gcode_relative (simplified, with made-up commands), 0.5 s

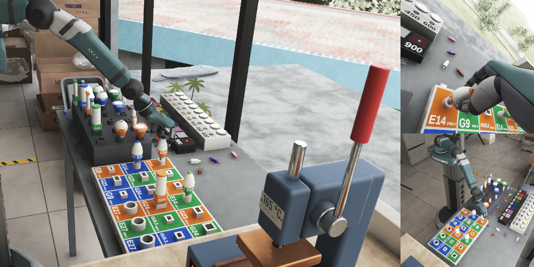R 331 681 117, 0 0 -100, 39 92 0, 16, tips 13 25 125, 16 68 125, 7 44 69. Base. Camera 1548 176 787, -80 43 -42, 43 90 10

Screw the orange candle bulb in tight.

G91 G1 X0.0 Y0.0 Z0.0 A0.0 B0.0 C0.0 S18.8
M100 (thumb) -15.4 -7.8 1.0
M100 (index) 11.2 7.4 1.0
